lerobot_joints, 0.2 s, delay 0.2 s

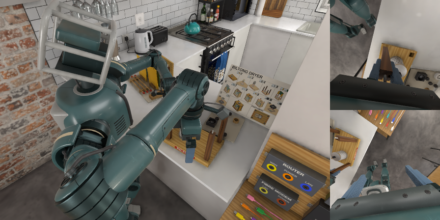R joints 150 46 -118 109 -48 96 -125, 358 -207 438, 0 0 -100, 0 -100 0, 110. L joints 83 52 -85 132 -94 92 40, 331 172 193, 0 0 -100, 64 77 0, 24. Torso joints 487. Base. Camera 280 -594 899, 3 76 -65, 100 -4 0
{"right_j1.pos": 149.6, "right_j2.pos": 46.3, "right_j3.pos": -118.1, "right_j4.pos": 109.0, "right_j5.pos": -48.1, "right_j6.pos": 95.7, "right_j7.pos": -125.4, "right_grip.pos": 100, "left_j1.pos": 83.1, "left_j2.pos": 52.5, "left_j3.pos": -84.9, "left_j4.pos": 131.9, "left_j5.pos": -93.6, "left_j6.pos": 92.4, "left_j7.pos": 39.6, "left_grip.pos": 22, "t1.pos": 487.2, "forward.pos": 0.0, "left.pos": 0.0, "turn_left.pos": 0.0}

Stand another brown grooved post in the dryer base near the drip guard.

{"right_j1.pos": 149.6, "right_j2.pos": 46.3, "right_j3.pos": -118.2, "right_j4.pos": 109.1, "right_j5.pos": -48.1, "right_j6.pos": 95.6, "right_j7.pos": -125.3, "right_grip.pos": 100, "left_j1.pos": 83.1, "left_j2.pos": 52.4, "left_j3.pos": -84.8, "left_j4.pos": 131.9, "left_j5.pos": -93.6, "left_j6.pos": 92.5, "left_j7.pos": 39.7, "left_grip.pos": 42, "t1.pos": 487.9, "forward.pos": 0.1, "left.pos": 0.1, "turn_left.pos": 0.0}
